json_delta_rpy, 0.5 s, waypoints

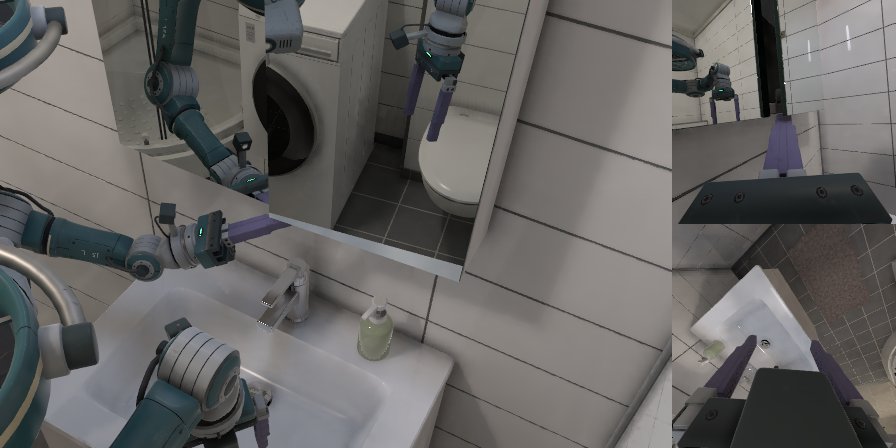R 375 -198 1185, 6 17 -98, -99 -7 -8, 80. L 535 147 1190, 90 -23 37, -25 -97 0, 0. Camera 341 -622 1957, 24 67 -70, 95 -29 5

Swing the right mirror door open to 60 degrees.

{"right": {"position": {"x": 0.2, "y": 0.2, "z": 0.0}}, "left": {"position": {"x": -37.1, "y": -46.7, "z": 8.7}, "rotation": {"roll": 0.0, "pitch": 0.7, "yaw": -6.4}}}
